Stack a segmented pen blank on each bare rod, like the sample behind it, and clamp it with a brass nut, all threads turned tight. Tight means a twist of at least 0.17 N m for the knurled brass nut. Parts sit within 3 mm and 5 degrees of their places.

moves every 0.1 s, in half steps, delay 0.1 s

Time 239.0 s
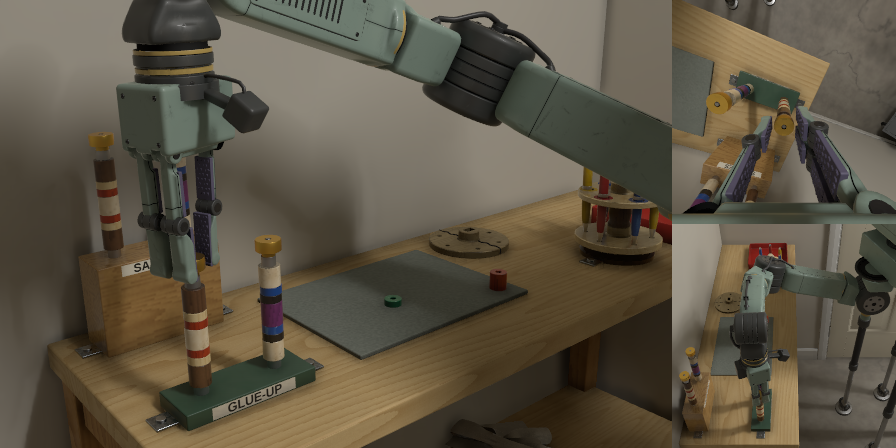C518 R469552405500600500466500406030e539521454

R500500500500388500500e500502500
R500500500500388500500e503496500
R500500500500386500500e503494500
R500498500500384500500
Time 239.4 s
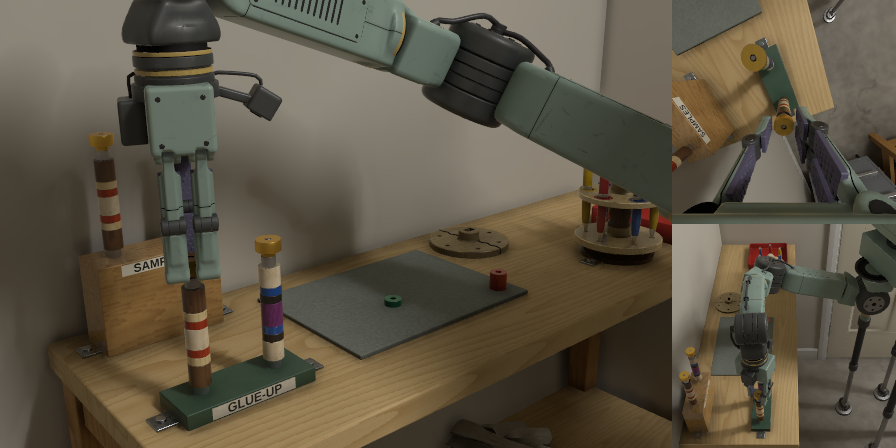C518 R469552405500600500537500407030e539520454

R500500500500388500500e503494500
R500502500500390500500e503492500
R500498500502388501500e499506502
R498500499500384500500e500502500
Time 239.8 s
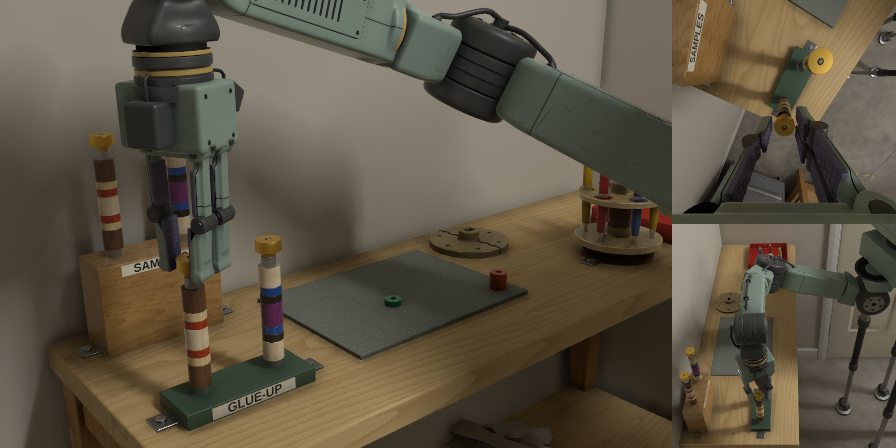C518 R470552405500600500597500475030e539521454

R500502500500384500500e503494500
R502500501500388500500
R500500500500388500500e500502500
R498502499500386500500e504492501
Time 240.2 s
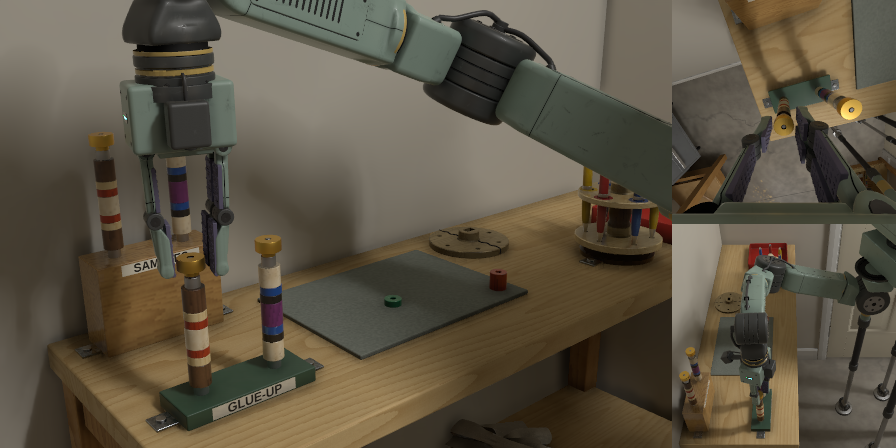C518 R469552405500600500583500556030e539521454

R500498500500388500500e502500501
R500498500500386500500e502500501
R500502500500386500500e503496500
R500500500500386500500e500502500
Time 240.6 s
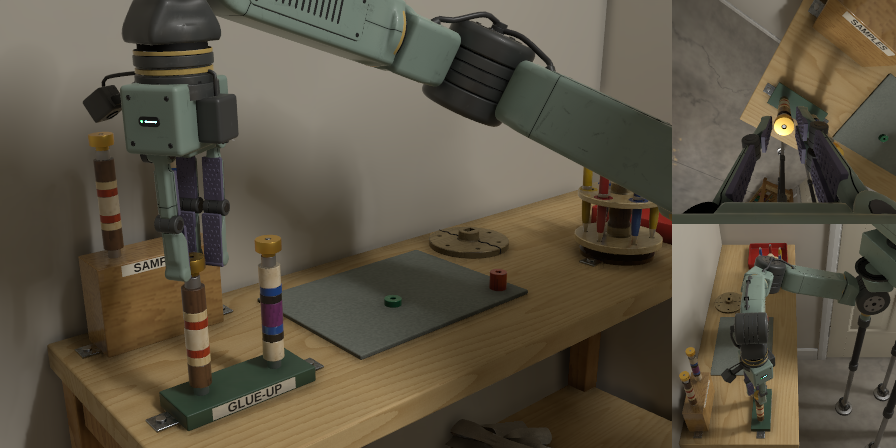C518 R469552405500600500525500597030e539520454

R500500500500396500500
R500500500500432500500
hold
hold
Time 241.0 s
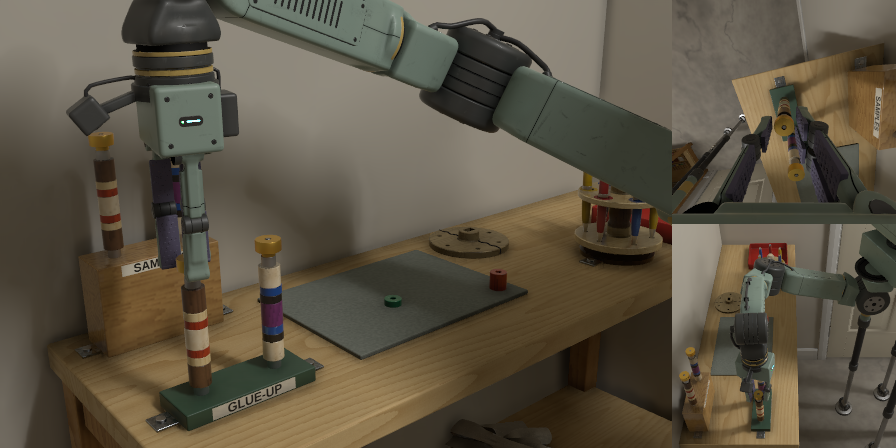C518 R469552405500600500454500589030e538523454

hold
R499500502500500500470
hold
R500500500
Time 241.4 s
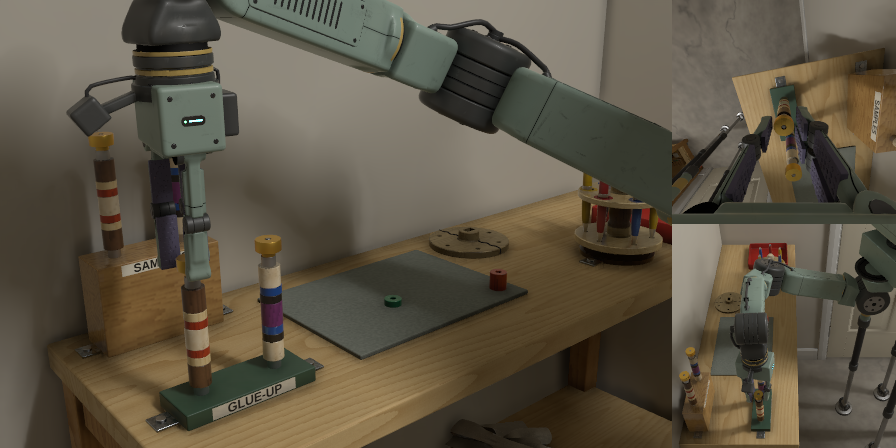C518 R469552405500600500454500589028e538523454

R500500500500510500500
R500500500500548500500e507486501
R500500500500588500500
R500500500500606500500e511476499
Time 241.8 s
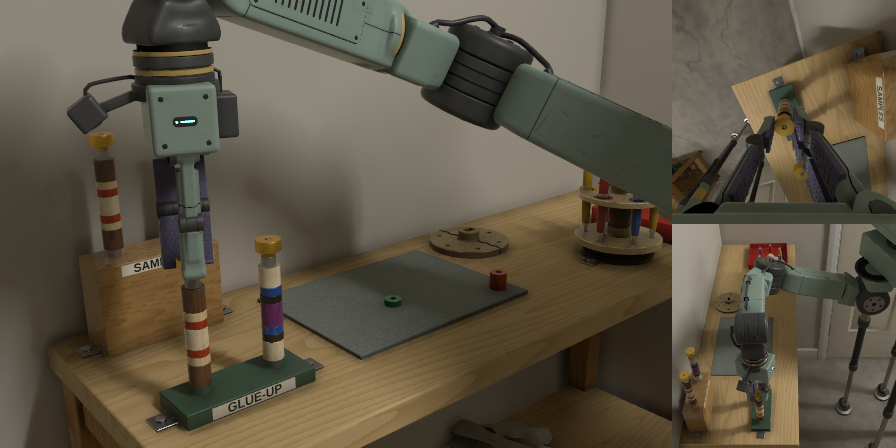C518 R469552405500600500476500597023e539521454

R500500500500614500500
R500500500500614500500e510476497
R500500500500614500500e512472497
R500500500500614500500
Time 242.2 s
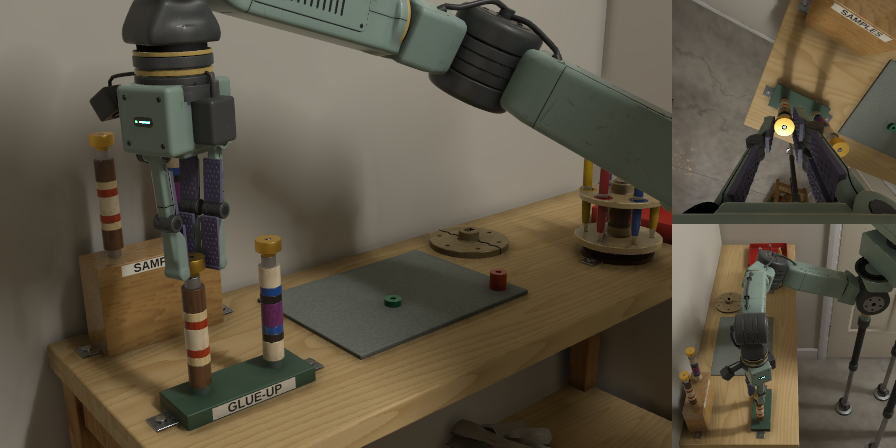C518 R469552405500600500555500583022e541517454

R500500500500614500500e512472494
R500500500500612500500
R500500500500612500500e504492498
R500500500500614500500
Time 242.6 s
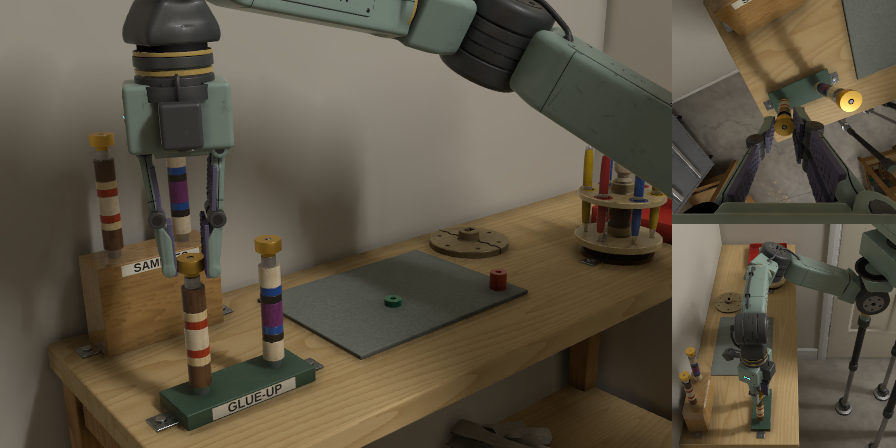C518 R469552405500600500600500503022e544511453

R500500500500610500500e500500500
R500500500500614500500
R500500500500614500500e503498500
R500500500500614500500e499506502
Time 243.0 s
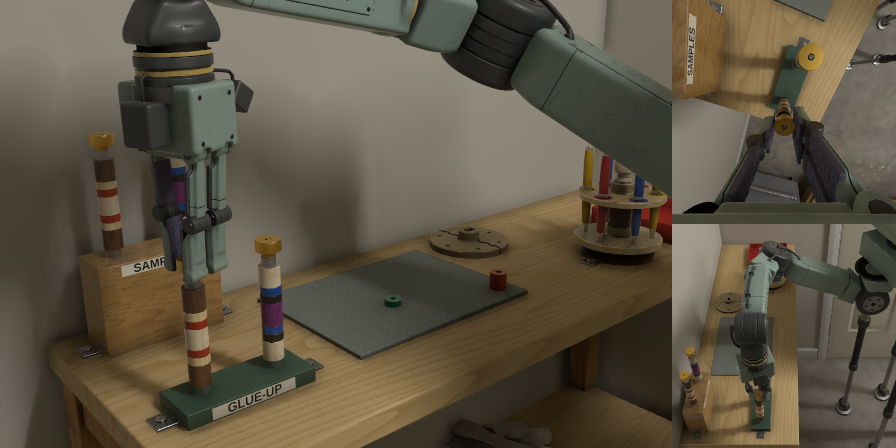C518 R469552405500600500570500429022e544510453

R500500500500614500500
R500500500500612500500e499504502
R500500500500614500500
R498500499500614500500e500500500
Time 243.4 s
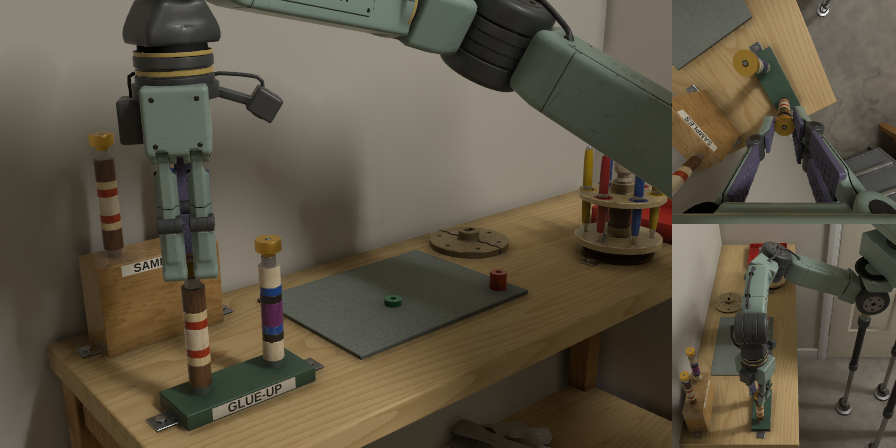C518 R469552405500600500504500400022e544511453

R498500499500612500500e500500500
R498500499500614500500
R498500499500612500500e499504502
R498500499500614500500
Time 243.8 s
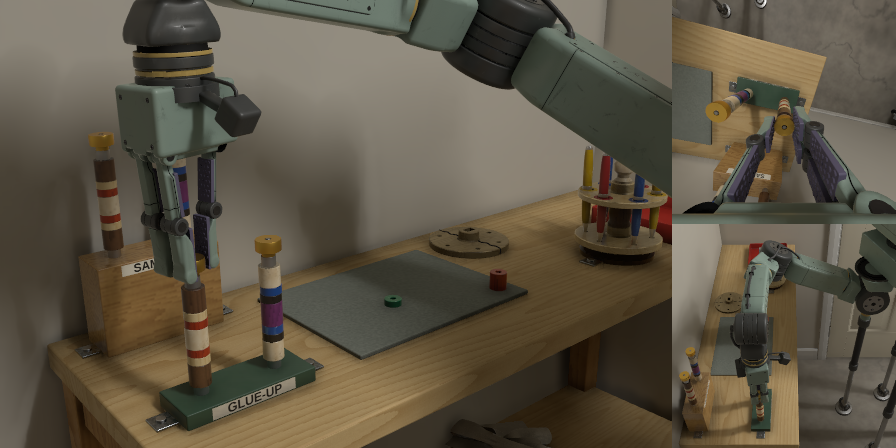C518 R470552405500600500421500438022e544511453

R498500499500612500500e499506502
R500500500500612500500
R500500500500614500500
R500502500500614500500e503494500
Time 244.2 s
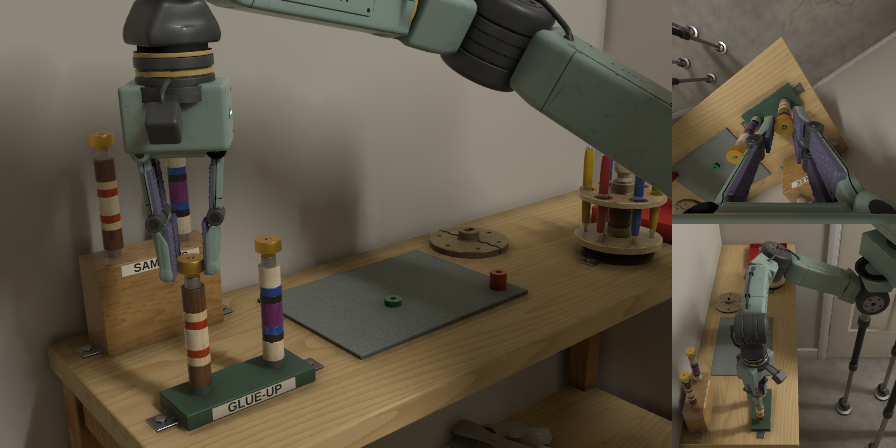C518 R469552405500600500401500516022e544510453

R499502502500608500500
R499500502500566500500
R500500500500526500500
hold
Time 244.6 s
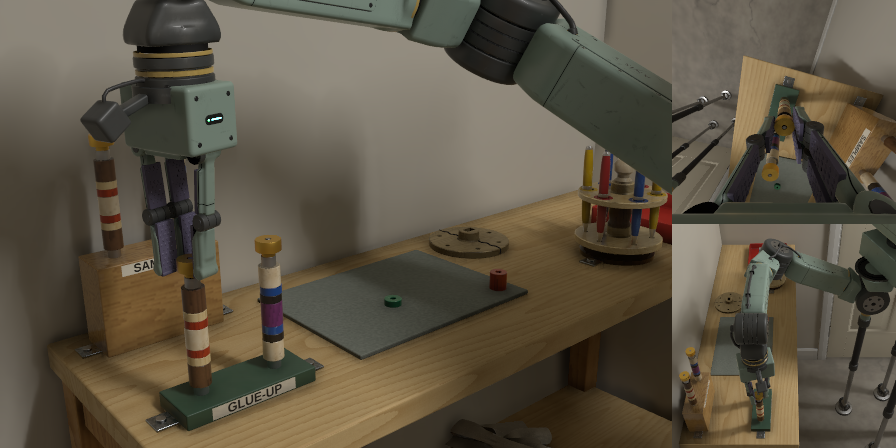C518 R469552405500600500422500562022e544509452

hold
R499500502500500500510
R499500502500500500507
hold
hold
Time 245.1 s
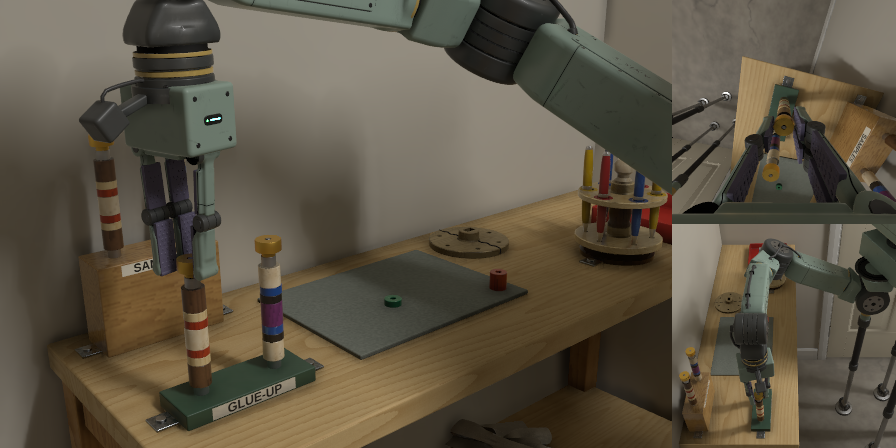C518 R469552405500600500422500563030e544509452

R501500498500492500500
R501500498500454500500
R500500500500412500500
R500502500500390500500e488530506
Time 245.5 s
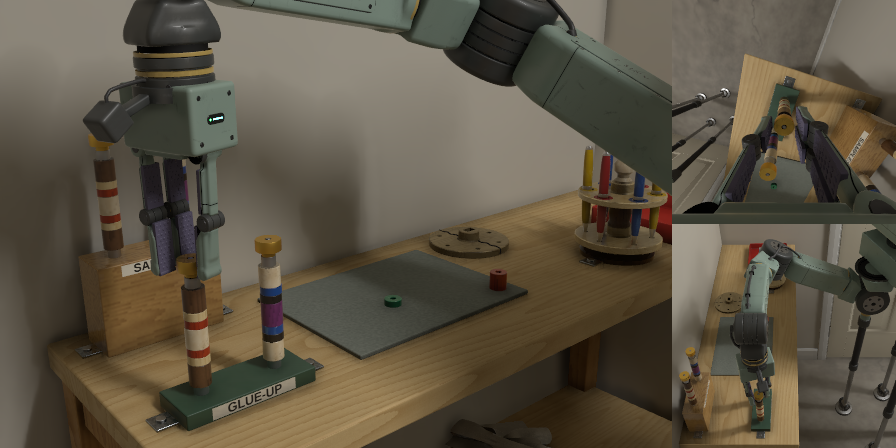C518 R469552405500600500410500543029e543512453

R500502500500386500500
R500500500500386500500e489524504
R500500500500388500500
R500500500502386501500
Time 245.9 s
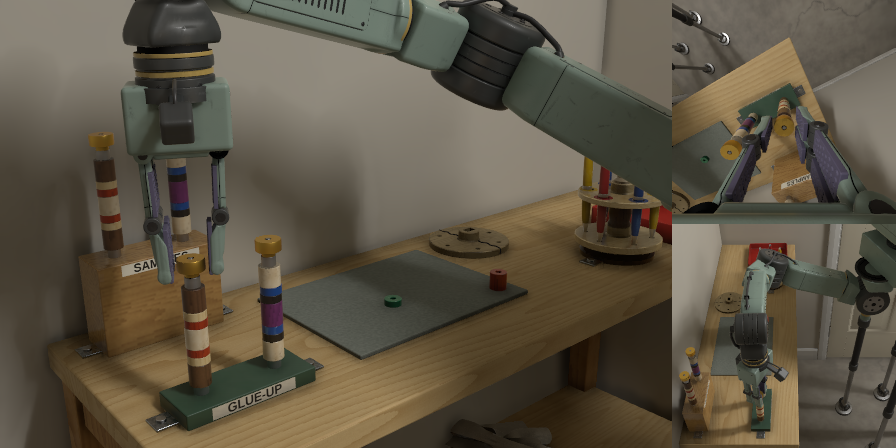C518 R469552405500600500407500462029e541518454

R500500500500388500500e492522501
R500500500500386500500e497508500
R500500500500386500500e501494498
R500500500500386500500e500498500
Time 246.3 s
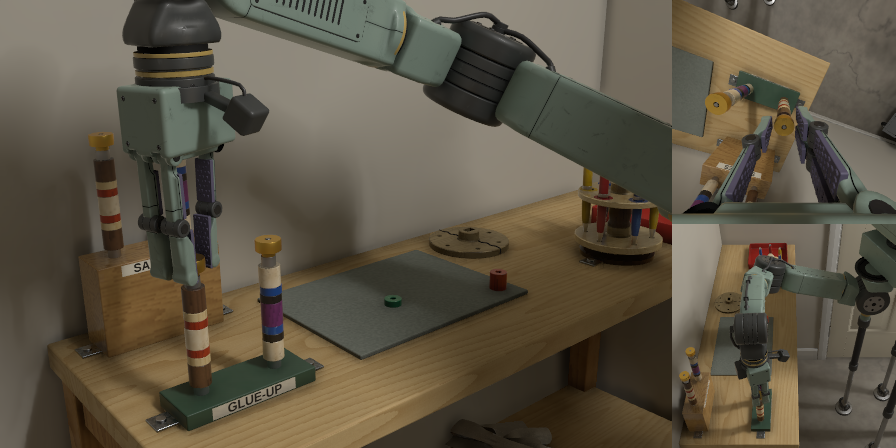C518 R469552405500600500466500406029e540520454

R500500500500388500500
R498500499500388500500e501496498
R498500499502384501500e506490499
R500498500502386501500
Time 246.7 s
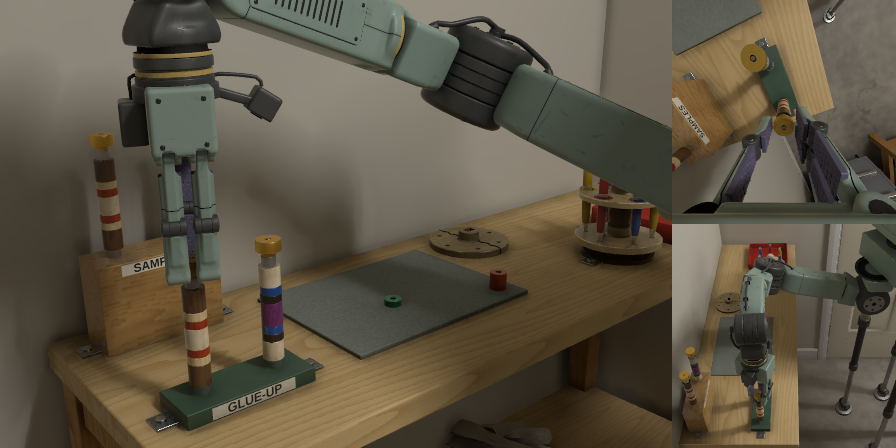C518 R469553405500600499537499407029e539521454

R500502500500386500500e502500501
R500502500500386500500e504494501
R502498501500390500500e499506502
R500500500500388500500e498498499
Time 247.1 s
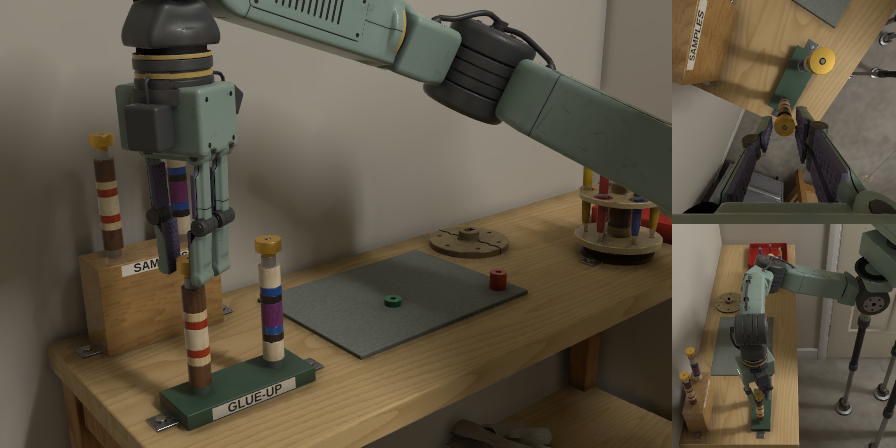C518 R469552405500600500594500467029e540520454

R500502500500386500500e503494500
R500498500500388500500
R500500500500388500500e498500499
R500502500500386500500e504492501
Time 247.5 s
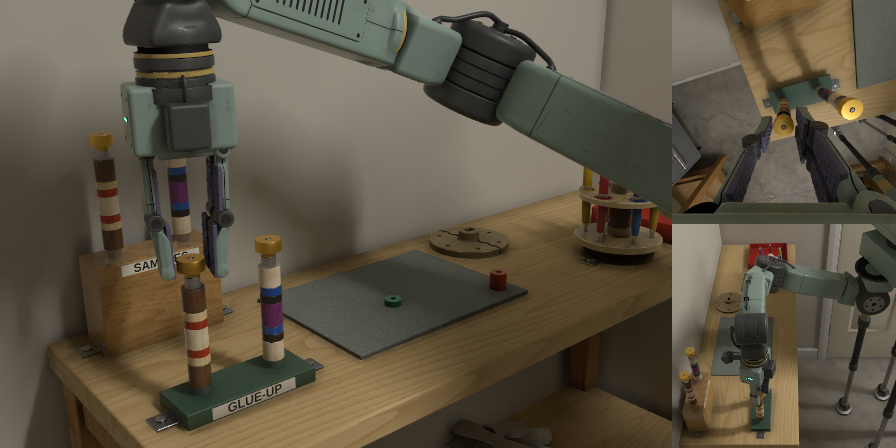C518 R469552405500600500589500547029e539521454

R500498500502386501500
R500500500500384500500e500500500
R500502500500386500500e504492501
R502498501500386500500e502500501
